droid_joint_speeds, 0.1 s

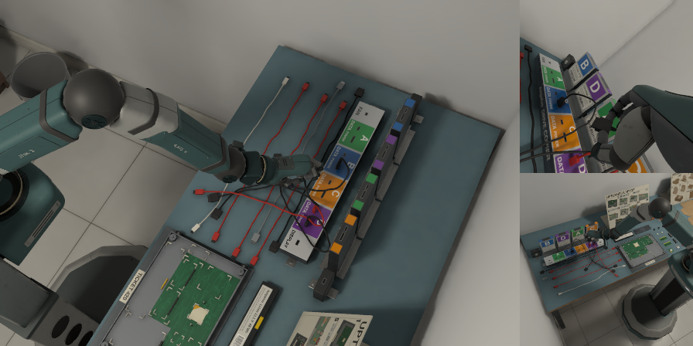R joints 53 54 100 -29 -8, 466 -517 155, 13 -30 -95, 66 -69 30, 9, tips 18 30 106, 18 63 109, 7 45 64. Torso joints 768. Base. Camera -74 -805 1431, 35 28 -89, 50 -87 -7

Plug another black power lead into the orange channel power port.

[-0.03, -0.01, 0.13, -0.13, -0.67, 1.00, 0.000, 0.000, 0.000, 0.000, 0.000, 0.000, 0.000, 0.000, 0.000, 0.000, 0.000, 0.000, 0.00]
